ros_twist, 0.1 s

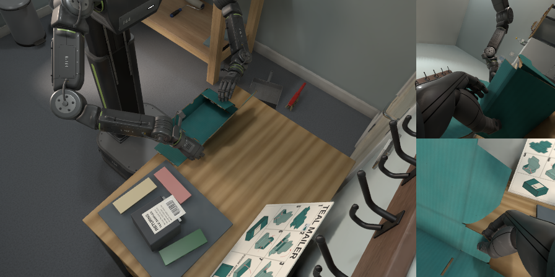R 549 -148 862, -10 49 -86, 99 5 -9, 0, tips 13 35 104, 18 46 106, 3 45 105, -11 43 102, -23 41 92. L 481 87 890, 39 -63 -67, -2 73 -69, 51, tips 12 -8 105, 18 -72 105, 3 -71 105, -11 -71 103, -23 -74 92. Base. Camera 928 -659 1868, -31 47 -83, 77 64 7

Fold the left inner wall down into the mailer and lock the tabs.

right_twist: {linear: {x: -0.049, y: 0.001, z: 0.010}, angular: {x: -0.02, y: -0.16, z: -0.33}}
right_gripper: {position: 0.000}
right_thumb: {thumb_x: 0.000, thumb_y: 0.000, thumb_z: 0.000}
right_index: {index_x: 0.000, index_y: 0.000, index_z: 0.000}
right_middle: {middle_x: 0.000, middle_y: 0.000, middle_z: 0.000}
right_ring: {ring_x: 0.000, ring_y: 0.000, ring_z: 0.000}
right_little: {little_x: 0.000, little_y: 0.000, little_z: 0.000}
left_twist: {linear: {x: 0.000, y: 0.000, z: 0.000}, angular: {x: 0.00, y: 0.00, z: 0.00}}
left_gripper: {position: 0.050}
left_thumb: {thumb_x: 0.000, thumb_y: 0.000, thumb_z: 0.000}
left_index: {index_x: 0.000, index_y: 0.000, index_z: 0.000}
left_middle: {middle_x: 0.000, middle_y: 0.000, middle_z: 0.000}
left_ring: {ring_x: 0.000, ring_y: 0.000, ring_z: 0.000}
left_little: {little_x: 0.000, little_y: 0.000, little_z: 0.000}
cmd_vel: {linear: {x: 0.000, y: 0.000}, angular: {z: 0.00}}
